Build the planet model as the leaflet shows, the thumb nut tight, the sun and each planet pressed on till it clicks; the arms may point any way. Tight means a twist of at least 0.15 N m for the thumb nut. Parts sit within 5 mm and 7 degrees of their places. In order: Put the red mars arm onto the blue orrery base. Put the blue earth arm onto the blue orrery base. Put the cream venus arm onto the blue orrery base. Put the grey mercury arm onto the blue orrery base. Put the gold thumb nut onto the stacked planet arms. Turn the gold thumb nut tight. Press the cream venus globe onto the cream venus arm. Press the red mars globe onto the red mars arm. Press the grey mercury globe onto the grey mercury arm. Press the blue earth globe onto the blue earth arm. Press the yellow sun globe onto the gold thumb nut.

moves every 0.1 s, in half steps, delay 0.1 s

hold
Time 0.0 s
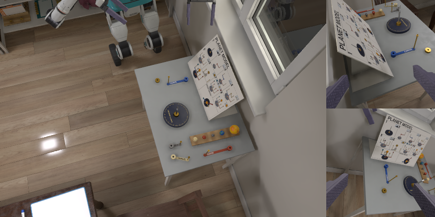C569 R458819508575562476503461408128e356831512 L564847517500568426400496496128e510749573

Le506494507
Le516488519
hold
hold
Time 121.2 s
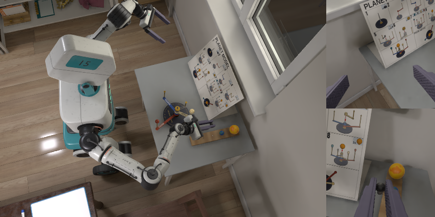C569 R579876376579553531536500407017e495815291 L514847503572568483480496402128e459754457

R466448585500492500500
R451452578500490500500
R436452564500490500500
R419456545500490500500
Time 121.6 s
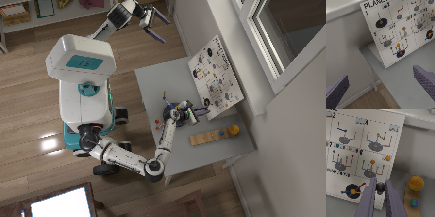C569 R570865393577553536543500410017e499809298 L514847503572568483480496402128e459754457

R411464533500490500500e496468501
R413488532500490500500e501486506
R420510537500490500500e508504517
R441524532500492500500e510514520
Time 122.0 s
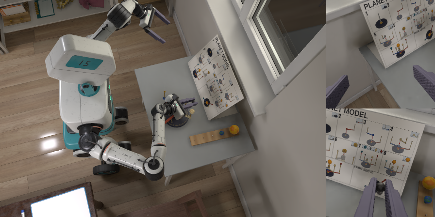C569 R551859401574553542549500413017e499804300 L514847503572568483480496402128e459753457

R466530523
R484520513500498502500
hold
hold
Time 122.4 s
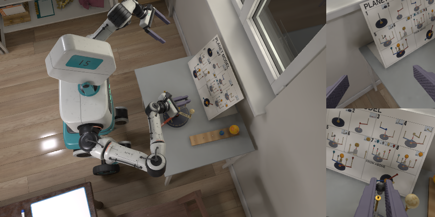C569 R545864405573553544552500414017e501807304 L514847503572568483480496402128e459753457

hold
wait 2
R500504500502500502500
R500510500505500503500
R502512502505500503500
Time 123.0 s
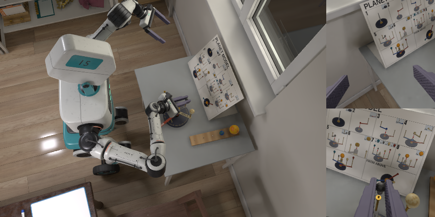C569 R545864405572553545552502414017e501807303 L514847503572568483480496402128e459753457

R502512500
R500512500502500502500
R500512500
R500510500
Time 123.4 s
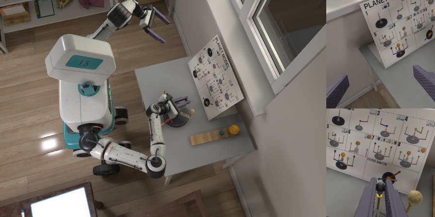C569 R545867405571553546552504415017e500809303 L514847503572568483480496402128e459753457

R500512500
R500512500
R500512500
R500510500
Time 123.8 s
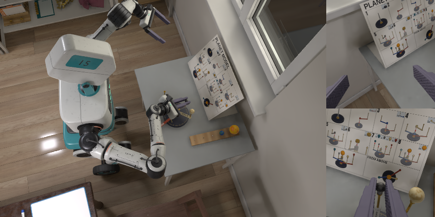C569 R545869405571553546552504415017e501811303 L514847503572568483480496402128e459753457

R500516500
R500520500
R500526500
R500530500
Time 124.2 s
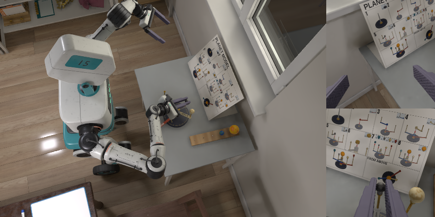C569 R545869405572551546552504415017e501812303 L514847503572567483480496402128e459753457

R500536500
R502502500499500504500
hold
hold
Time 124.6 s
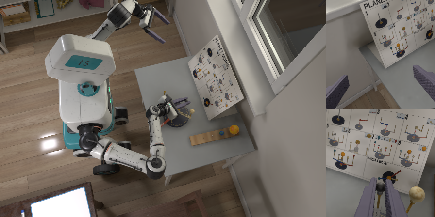C569 R545869405572552547552505415017e500813302 L514847503572568483480496402128e459753457

hold
hold
hold
R500498500498500502500
R500496500
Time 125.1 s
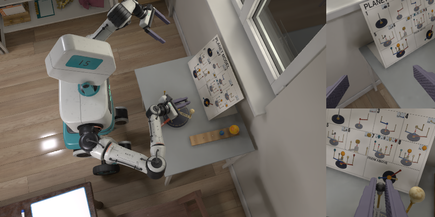C569 R545869405572552546552505415017e500812302 L514847503572568483480496402128e459753457

hold
hold
R500494500500500498515
hold
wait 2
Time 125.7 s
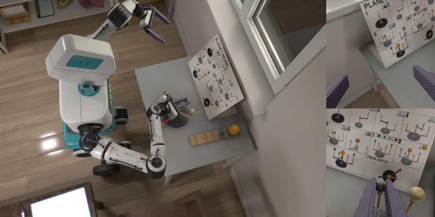C569 R545869405571553546552505415018e500812303 L514847503572568483480496402128e459753457

hold
R500504500
hold
hold
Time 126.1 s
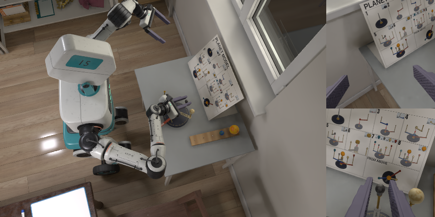C569 R545869406571553546552504415032e500811303 L514847503572568483480496402128e459753457

hold
R504484497
R513464491500502500517
R532450477498506500500
R552450465498508500500
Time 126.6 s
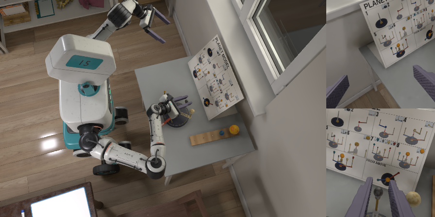C569 R546865405572553546551504414032e500809302 L514847503572568483480496402128e459753457

R572472453498510500500
R581502445500510500500
R584524442500508498500
R582536444498508498500
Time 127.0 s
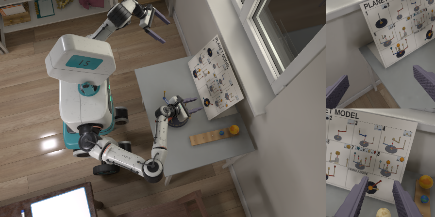C569 R560859395575553540545504411049e497805296 L514847503572568483480496402128e459753457

R581540445498510498500
R579542447500510498500
R577546447500508498500
R571554449498508500500
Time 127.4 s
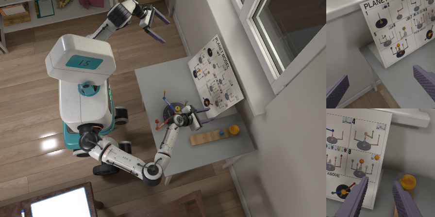C569 R578867383578553534539502408049e497809294 L514847503572568483480496402128e459753457

R564566454498510500500
R557574462500510498500
R548580468500510498500
R539578474498508498500
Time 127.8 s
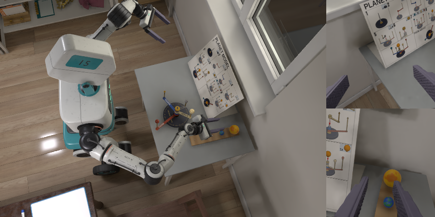C569 R593881373580553529533501406049e498817297 L514847503572568483480496402128e459753457

R527566482498506498500
R516546489500504500500
R507524494
hold
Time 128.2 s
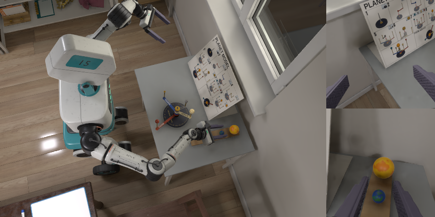C569 R600896368581553524529500404049e499827302 L514847503572568483480496402128e459753457

R498500502500502500500
hold
hold
R500514500500500500494
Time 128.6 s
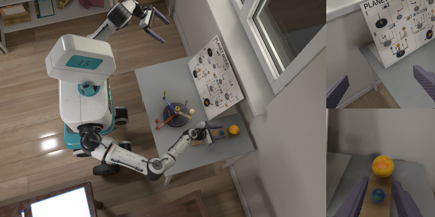C569 R600896368581553524528500404049e499827303 L514847503572568483480496402128e459753457

R502526502
R500528502
R500522502
R500520500
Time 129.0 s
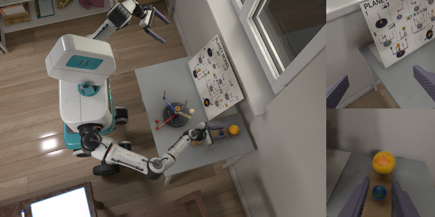C569 R600900368581553524528500404043e499830304 L514847503572568483480496402128e459753457

R500516500
hold
hold
hold
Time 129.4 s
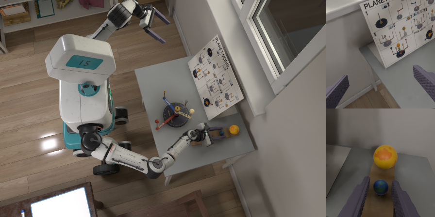C569 R600904369581553524528500404043e499833305 L514847503572568483480496402128e459753457

R500500500500500500460
R500500500500500500460
R500500500500500500460
hold
R500500500500500500469
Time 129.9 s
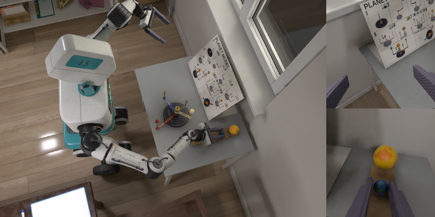C569 R600904369581553524528500404028e499833305 L514847503572568483480496402128e459753457

hold
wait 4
R498480500
R495458503500498500500
R484434511500496500500
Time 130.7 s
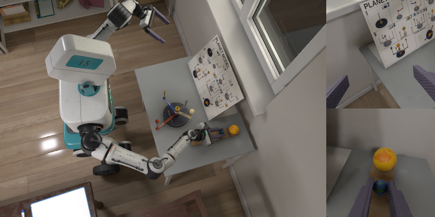C569 R600901369581553524528500404027e499832304 L514847503572568483480496402128e459753457

R471420520500494500500e501440475
R464410522500492500500
R459406527500492500500
R450410533500492500500
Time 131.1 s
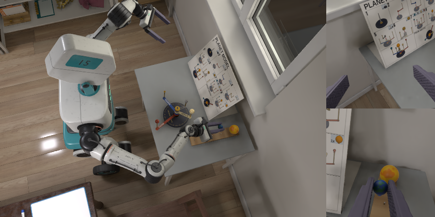C569 R593883373580553528533500406027e499820299 L514847503572568483480496402128e459753457

R441418539500490500500
R429430543500490500500
R420444549500490502500
R415456554500492502500
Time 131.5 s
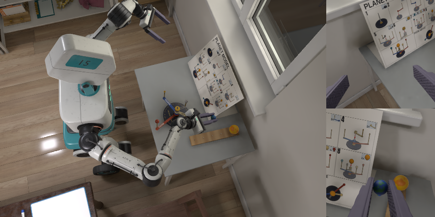C569 R579866381578552533539500408027e497809294 L514847503572568483480496402128e459753457

R412466557500492500500
R410472557500490500500
R408472558500490500500e507476523
R408472558500492500500e511472534
